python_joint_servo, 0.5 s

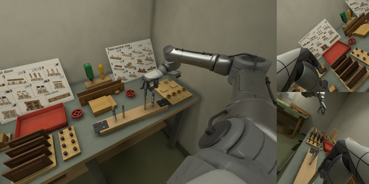R joints 24 84 -30 87 143 -66 -76, 532 -468 971, 3 34 -94, 36 88 33, 0, tips 22 47 87, 19 51 134, 6 47 80, -11 43 71. L joints 59 78 -50 135 65 -69 55, 575 239 1117, 0 0 -100, -94 34 0, 8, tips 17 -33 123, 18 -68 123, 6 -47 80, -11 -43 71. Torso joints 767. Base. Head -41 40. Camera 119 -57 1475, 58 -50 -65, -65 -76 0
right.servo_j([0.426, 1.465, -0.530, 1.521, 2.490, -1.156, -1.334])
right.gripper.move(0.000)
right.move_thumb(0.022, 0.047, 0.087)
right.move_index(0.019, 0.051, 0.134)
right.move_middle(0.006, 0.047, 0.080)
right.move_ring(-0.011, 0.043, 0.071)
left.servo_j([1.032, 1.355, -0.879, 2.351, 1.126, -1.213, 0.952])
left.gripper.move(0.008)
left.move_thumb(0.017, -0.033, 0.123)
left.move_index(0.018, -0.068, 0.123)
left.move_middle(0.006, -0.047, 0.080)
left.move_ring(-0.011, -0.043, 0.071)
torso.move(0.767)
base.move(0.000, 0.000, 0.000)
head.move(-0.711, 0.701)

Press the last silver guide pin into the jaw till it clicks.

right.servo_j([0.420, 1.444, -0.533, 1.507, 2.476, -1.155, -1.346])
right.move_thumb(0.023, 0.048, 0.087)
right.move_index(0.018, 0.051, 0.134)
left.servo_j([1.033, 1.353, -0.879, 2.350, 1.126, -1.214, 0.951])
head.move(-0.708, 0.701)
